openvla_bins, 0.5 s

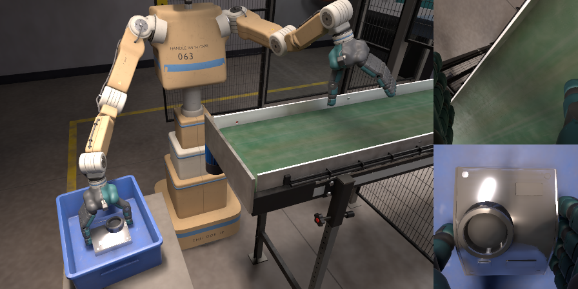R -409 305 1189, 5 91 40, -89 23 -39, 128, tips 0 -77 181, 43 77 184, 14 77 184, -14 77 184, -43 77 184. L 477 -174 1053, 41 86 31, -78 16 60, 156, tips 0 96 180, 43 -93 183, 14 -93 183, -14 -93 183, -43 -93 183. Camera 949, 0 -84 -55

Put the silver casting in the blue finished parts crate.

128 128 128 128 128 128 246 128 104 126 128 143 127 128 143 127 128 144 127 128 143 127 128 128 128 128 128 128 255 128 128 128 128 128 128 128 128 128 128 128 128 128 128 128
